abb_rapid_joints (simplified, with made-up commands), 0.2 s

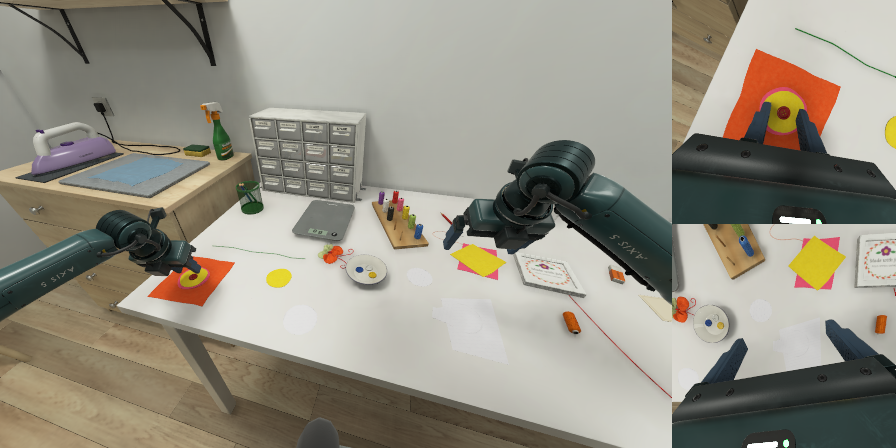R joints 54 57 -36 118 -120 104 52, 477 -308 182, 41 -8 -91, -17 -98 1, 110. L joints 61 55 -65 85 -116 65 24, 591 347 41, 43 -4 -90, -8 -100 1, 36. Torso joints 314. Base. Camera 117 -5 499, 82 -5 -58, -6 -100 0
T_ROB_R: MoveAbsJ [53.5,56.9,-36.3,117.6,-119.8,103.7,51.6], v10, fine, tool0;
T_ROB_R: g_MoveTo 110.0;
T_ROB_L: MoveAbsJ [60.7,54.7,-65.2,84.6,-116.3,64.7,24.3], v10, fine, tool0;
T_ROB_L: g_MoveTo 36.3;
Set_torso [313.9];
Set_base [0.0,0.0,0.0];

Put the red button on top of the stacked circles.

T_ROB_L: MoveAbsJ [63.2,57.5,-63.7,88.3,-117.0,70.7,32.3], v200, fine, tool0;
T_ROB_L: g_MoveTo 36.7;
Set_base [-0.2,-0.1,0.0];
